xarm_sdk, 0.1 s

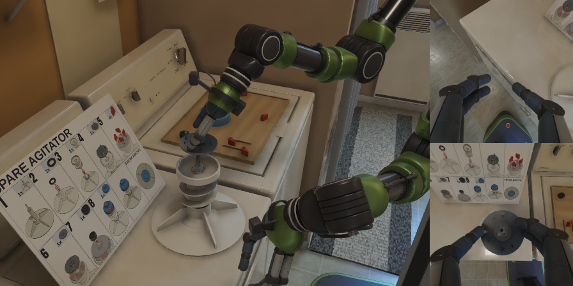R 576 278 267, 50 -6 -87, -1 -100 6, 57, tips 0 -38 145, 12 30 146, -12 41 147. L 400 519 137, 39 31 -87, 62 -79 0, 36, tips 0 27 146, 12 -26 147, -12 -26 147. Base. Camera 341 1038 776, 21 -80 -56, -97 -26 1
right.set_servo_cartesian([576.1, 278.0, 267.3, 176.1, -29.9, 1.5])
right.set_gripper_position(383)
right.move_thumb(0.0, -38.1, 145.3)
right.move_index(11.5, 30.3, 145.6)
right.move_middle(-11.5, 41.2, 146.6)
left.set_servo_cartesian([400.3, 519.4, 137.3, 180.0, -29.9, 38.0])
left.set_gripper_position(241)
left.move_thumb(0.0, 26.9, 145.6)
left.move_index(11.5, -26.0, 146.6)
left.move_middle(-11.5, -26.0, 146.6)
base.move(0.0, 0.0, 0.0)

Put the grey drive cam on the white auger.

right.set_servo_cartesian([576.4, 279.0, 258.3, 175.4, -29.9, 1.8])
right.set_gripper_position(282)
right.move_thumb(0.0, -30.7, 144.6)
right.move_index(11.5, 30.0, 145.5)
right.move_middle(-11.5, 28.5, 144.9)
left.set_servo_cartesian([400.2, 520.0, 137.1, 180.0, -30.0, 38.0])
left.set_gripper_position(244)
left.move_thumb(0.0, 27.6, 145.7)
left.move_index(11.5, -25.6, 146.1)
left.move_middle(-11.5, -25.6, 146.1)
base.move(0.1, 0.1, 0.0)
